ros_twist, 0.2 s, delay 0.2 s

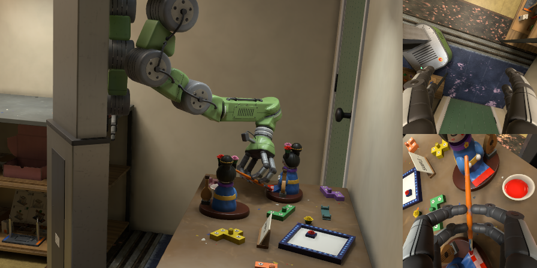R 362 -285 863, -44 -38 -81, -26 92 -29, 4, tips 18 -11 129, 18 9 129, -18 10 129, -18 -11 129. L 174 459 861, 0 0 -100, 42 91 0, 126, tips 18 74 147, 18 -74 147, -18 -74 147, -18 74 147. Base. Camera -588 -1533 1385, 50 83 -23, 86 -50 6

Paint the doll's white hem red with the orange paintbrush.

right_twist: {linear: {x: 0.078, y: 0.094, z: 0.004}, angular: {x: 0.00, y: 0.00, z: 0.00}}
right_gripper: {position: 0.000}
right_thumb: {thumb_x: 0.000, thumb_y: 0.000, thumb_z: 0.000}
right_index: {index_x: 0.000, index_y: 0.000, index_z: 0.000}
right_middle: {middle_x: 0.000, middle_y: 0.000, middle_z: 0.000}
right_ring: {ring_x: 0.000, ring_y: 0.000, ring_z: 0.000}
left_twist: {linear: {x: 0.000, y: 0.000, z: 0.000}, angular: {x: 0.00, y: 0.00, z: 0.00}}
left_gripper: {position: 0.126}
left_thumb: {thumb_x: 0.000, thumb_y: 0.000, thumb_z: 0.000}
left_index: {index_x: 0.000, index_y: 0.000, index_z: 0.000}
left_middle: {middle_x: 0.000, middle_y: 0.000, middle_z: 0.000}
left_ring: {ring_x: 0.000, ring_y: 0.000, ring_z: 0.000}
cmd_vel: {linear: {x: 0.000, y: 0.000}, angular: {z: 0.00}}
